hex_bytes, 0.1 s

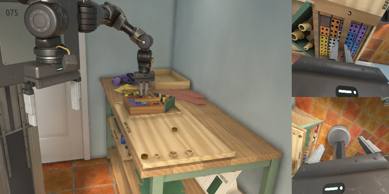R -203 245 581, 0 100 0, -56 0 -83, 110. L 2 471 1422, 0 100 -1, -96 -1 -26, 15. Base. Camera 593, 1 33 94, 100 -3 0

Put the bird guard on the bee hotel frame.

8008008008008008000007F97FF80F800800800FFF800800800
